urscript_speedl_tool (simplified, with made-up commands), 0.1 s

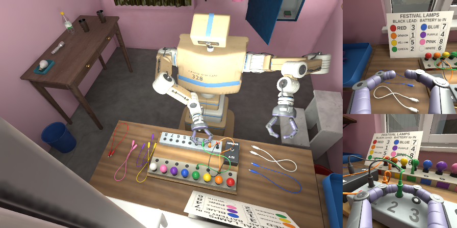R 72 979 520, 11 8 -99, -99 -1 -11, 7, tips 0 -12 130, 0 11 131. L 393 808 440, -21 54 -81, -97 0 25, 17, tips 0 17 130, 0 -16 130. Base. Camera 1048, -8 80 60, 99 10 0

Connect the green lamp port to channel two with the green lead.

right: speedl(in_tool([0.000, 0.000, 0.000, 0.00, 0.00, 0.00]), a=5)
right: rq_move(223)
right: set_thumb([0.000, -0.019, 0.001])
right: set_index([0.000, 0.019, 0.002])
left: speedl(in_tool([0.000, 0.000, 0.000, 0.00, 0.00, 0.00]), a=5)
left: rq_move(220)
left: set_thumb([0.000, 0.000, 0.000])
left: set_index([0.000, 0.000, 0.000])
set_base([0.000, 0.000, 0.00])
